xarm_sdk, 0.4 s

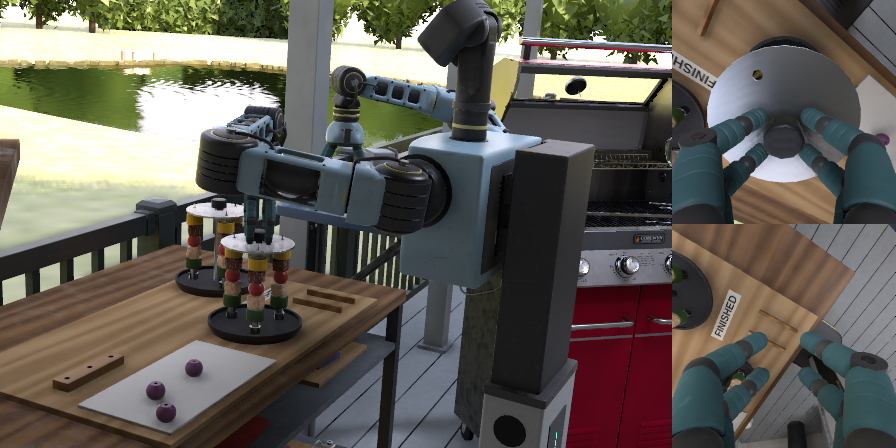R 437 -251 282, 0 0 -100, -82 -57 0, 27, tips 19 -22 131, 19 22 131, -19 22 131, -19 -22 131. L 453 53 211, 0 0 -100, -63 77 0, 27, tips 19 22 131, 19 -22 131, -19 -22 130, -19 22 131. Base. Camera -467 1403 639, 47 -85 -24, -87 -50 6
right.set_servo_cartesian([437.4, -250.8, 282.0, 180.0, 0.1, -55.0])
right.set_gripper_position(206)
right.move_thumb(18.6, -21.6, 131.3)
right.move_index(18.6, 21.7, 131.3)
right.move_middle(-18.6, 21.5, 131.2)
right.move_ring(-18.6, -21.8, 131.2)
left.set_servo_cartesian([453.0, 52.8, 210.6, -179.9, 0.1, -140.7])
left.set_gripper_position(208)
left.move_thumb(18.5, 21.9, 131.3)
left.move_index(18.6, -21.6, 130.7)
left.move_middle(-18.6, -21.8, 130.5)
left.move_ring(-18.6, 21.8, 130.6)
base.move(0.0, 0.0, 0.0)

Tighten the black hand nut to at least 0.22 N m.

right.set_servo_cartesian([437.2, -250.6, 282.2, 179.9, 0.1, -55.0])
right.set_gripper_position(208)
right.move_thumb(18.6, -21.8, 131.3)
right.move_index(18.6, 22.0, 131.3)
right.move_middle(-18.6, 21.2, 131.4)
right.move_ring(-18.6, -21.7, 131.5)
left.set_servo_cartesian([452.6, 52.9, 211.4, -180.1, 0.2, -97.6])
left.set_gripper_position(211)
left.move_thumb(18.5, 21.8, 131.3)
left.move_index(18.6, -22.2, 130.8)
left.move_middle(-18.6, -21.7, 130.5)
left.move_ring(-18.6, 21.7, 130.6)
base.move(-0.1, 0.1, 0.0)
